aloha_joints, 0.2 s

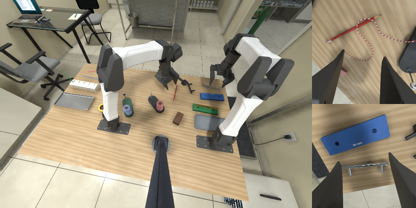R joints 0 27 72 83 89 3, 397 -296 118, -4 1 -100, 6 100 1, 75. L joints 42 22 80 66 89 86, 340 -15 120, 15 -15 -98, -68 70 -21, 60. Camera -94 11 629, 49 8 -87, 17 -99 0
[0.735, 0.382, 1.391, 1.159, 1.560, 1.508, 0.80, -0.003, 0.474, 1.255, 1.457, 1.558, 0.058, 1.00]

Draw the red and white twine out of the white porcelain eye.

done
